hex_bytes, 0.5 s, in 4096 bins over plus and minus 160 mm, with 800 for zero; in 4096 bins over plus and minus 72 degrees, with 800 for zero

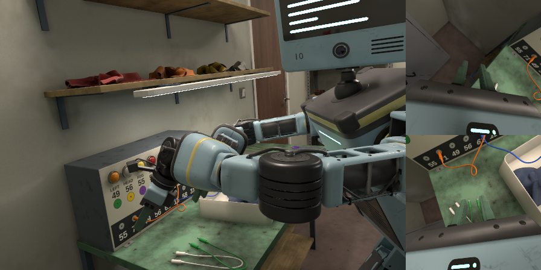R -51 386 888, -42 82 39, 69 1 73, 30. L -196 350 677, -57 82 3, 6 0 100, 27. Base. Camera 560, -2 20 98, 99 10 0

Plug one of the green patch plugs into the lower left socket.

6407F9A71800800800BB2800800800800800800C21800800800
